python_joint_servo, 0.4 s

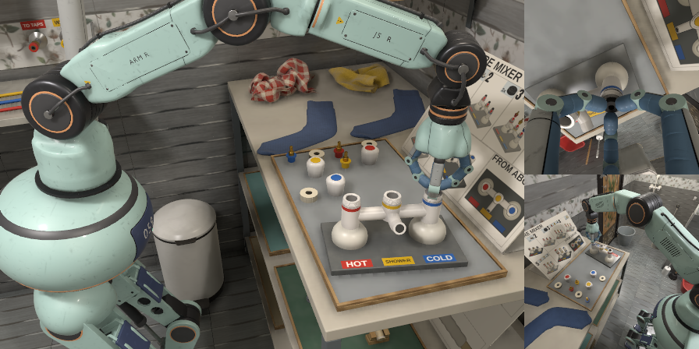R joints 8 51 52 1 70 43, 646 -89 128, 0 0 -100, 63 -78 0, 13, tips 0 -15 132, 14 6 132, -13 6 132. Torso joints 280. Base. Camera 366 -806 645, -4 84 -54, 100 1 -6
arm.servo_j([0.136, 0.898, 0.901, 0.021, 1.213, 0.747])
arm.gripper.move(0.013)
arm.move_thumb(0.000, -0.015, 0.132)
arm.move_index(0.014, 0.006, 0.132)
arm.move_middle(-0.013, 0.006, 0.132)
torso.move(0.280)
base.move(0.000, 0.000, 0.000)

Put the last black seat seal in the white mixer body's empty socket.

arm.servo_j([0.136, 0.903, 0.905, 0.021, 1.203, 0.747])
arm.gripper.move(0.000)
arm.move_thumb(0.000, -0.014, 0.132)
arm.move_index(0.012, 0.005, 0.131)
arm.move_middle(-0.011, 0.005, 0.131)
